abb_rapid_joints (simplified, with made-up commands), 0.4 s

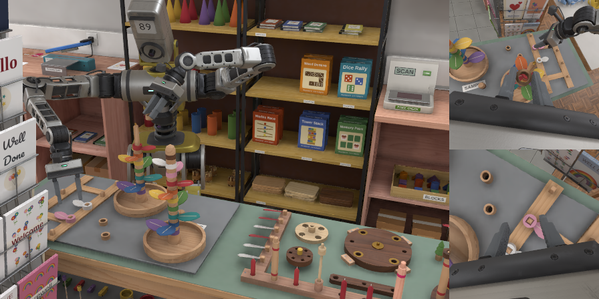R joints 106 48 -118 89 -87 47 18, 580 -240 957, 43 19 -88, 40 -92 -1, 52. L joints 132 38 -104 111 -76 49 28, 453 16 1202, 49 -54 -69, -75 -66 -1, 26. Torso joints 413. Base. Camera 2018 259 1800, -91 0 -42, 0 100 0
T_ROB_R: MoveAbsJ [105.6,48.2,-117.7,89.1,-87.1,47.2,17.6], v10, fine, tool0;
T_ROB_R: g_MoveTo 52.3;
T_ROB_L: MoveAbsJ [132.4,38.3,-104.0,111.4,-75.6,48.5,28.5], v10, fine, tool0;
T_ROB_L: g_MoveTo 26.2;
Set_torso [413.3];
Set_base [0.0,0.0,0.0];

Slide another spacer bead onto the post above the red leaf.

T_ROB_R: MoveAbsJ [100.8,48.6,-115.7,84.5,-81.9,45.2,3.1], v80, fine, tool0;
T_ROB_L: g_MoveTo 16.7;
Set_base [-0.1,0.0,0.0];
